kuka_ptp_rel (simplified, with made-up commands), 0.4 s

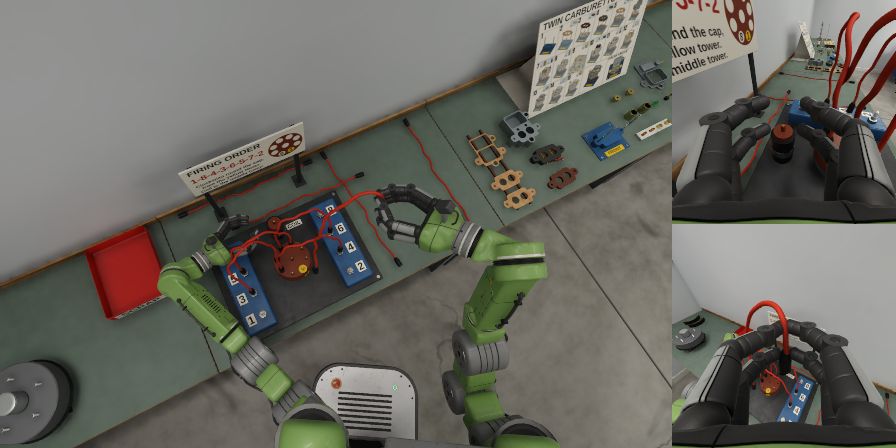R joints -14 40 97 25 83 -114 114, 512 99 652, 45 85 -27, 88 -47 1, 0, tips 18 -5 145, 18 8 147, -18 13 146, -18 -11 146. L joints 51 17 46 40 123 -121 53, 585 434 209, 71 -69 -17, -70 -72 0, 32, tips 18 24 146, 18 -24 146, -18 -24 146, -18 24 146. Torso joints 620. Base. Camera 223 187 1354, 32 0 -95, 7 -100 3

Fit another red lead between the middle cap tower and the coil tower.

R: PTP_REL {A1 15.08, A2 4.18, A3 -1.27, A4 -6.17, A5 16.14, A6 -6.83, A7 -1.69}
L: PTP_REL {A1 -5.74, A2 6.66, A3 2.09, A4 -1.00, A5 -3.32, A6 6.16, A7 5.17}
L: GRIP(40.1)
